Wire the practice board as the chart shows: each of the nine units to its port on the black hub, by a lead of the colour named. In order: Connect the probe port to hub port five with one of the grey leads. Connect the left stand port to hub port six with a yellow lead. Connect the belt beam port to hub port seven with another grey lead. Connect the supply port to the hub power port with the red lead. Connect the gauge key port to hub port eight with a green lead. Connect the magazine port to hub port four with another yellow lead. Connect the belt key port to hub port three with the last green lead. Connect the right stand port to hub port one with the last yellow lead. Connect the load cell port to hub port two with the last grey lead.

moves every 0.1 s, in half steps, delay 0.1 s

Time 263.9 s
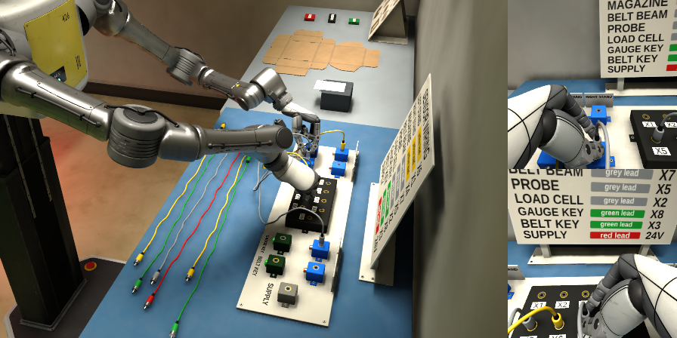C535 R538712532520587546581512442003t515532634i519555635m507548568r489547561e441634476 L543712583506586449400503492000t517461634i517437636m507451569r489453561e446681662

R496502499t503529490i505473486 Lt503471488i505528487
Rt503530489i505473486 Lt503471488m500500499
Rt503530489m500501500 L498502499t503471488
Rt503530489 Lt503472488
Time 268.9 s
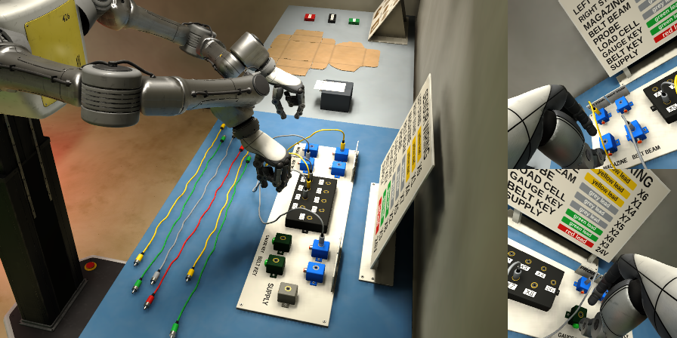C535 R511689506497600495588500453011t515531634i516570635m507547580r489544571e436603461 L529689595509600504401508511011t516468634i517430635m507453580r489457571e457661672

R415506438467490515500 L451506509537508498500
R413510439467492515500 L451510509537510498500
R413516439469492515500 L451514511534508497500e508494492
R415520438469492515500 L451518511532508497500e506496492
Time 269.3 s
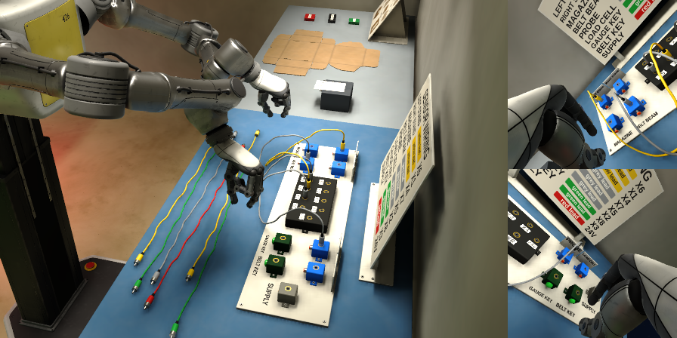C535 R493691492489595471591498459011t515531634i516570635m507547580r489544571e431598456 L519690599513594530402507519011t516468634i517430635m507453580r489457571e458660671

R415524438471494514500 L453522511531508498500e504504491
R415528438473494514500 L453528511529506498500e501510489
R415534438476494513500 L454534513527506499500
R417538440478494510500 L454538513525506499500
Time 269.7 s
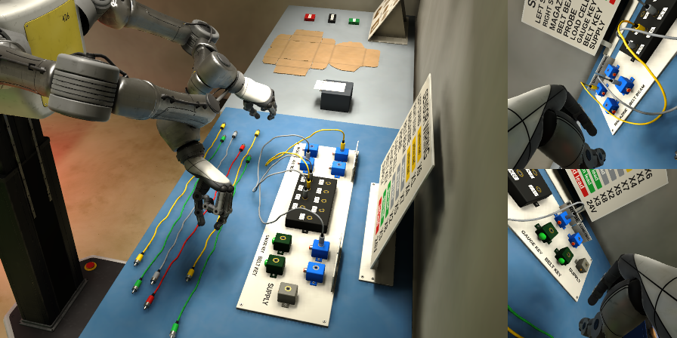C535 R474695478483585451594499465011t515531634i516570635m507547580r489544571e428597451 L509695602517585550404504526011t516468634i517430635m507453580r489457571e458660670

R420544441479496508500 L456544512521504501500
R420548443483496507500 L458548512516502500500
R425548446489498505500 L462548512512502499500
R435544451495500504500 L466542511
